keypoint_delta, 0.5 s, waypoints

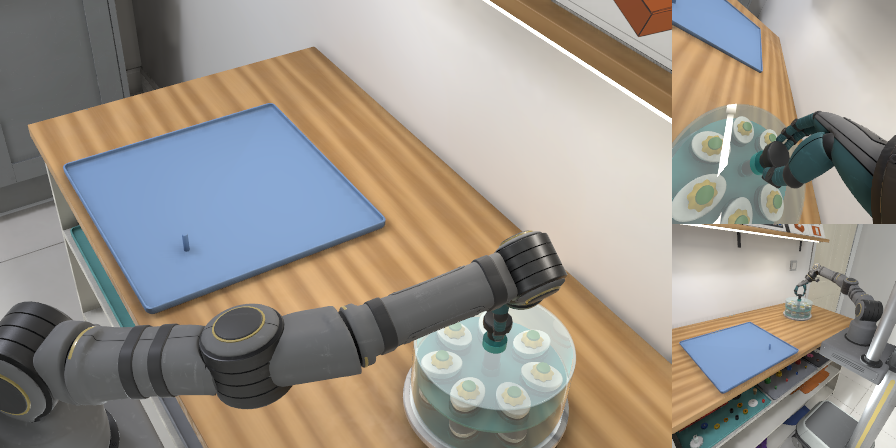R 212 850 831, 0 100 0, 14 0 99, 36, tips 13 15 104, 20 63 105, 5 63 105. Base. Camera 1021, 0 64 77, 100 0 0

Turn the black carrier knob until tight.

R502500499478500532517500469t501513498i499494499m500493498
